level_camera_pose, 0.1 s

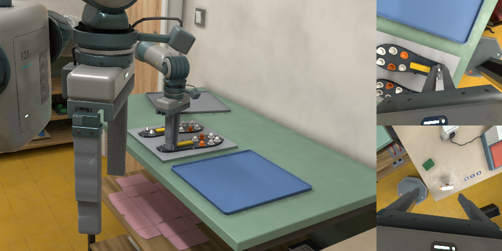R -86 274 470, 0 100 0, -5 0 -100, 128. L -17 561 1287, 0 100 0, -53 0 -85, 17. Base. Camera 595, 2 36 93, 100 -7 0
R479568367500600500495500400128 L496640572500600500447500415017 B500500500

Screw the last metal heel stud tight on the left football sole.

R479568368 L496641572500600500447500415032
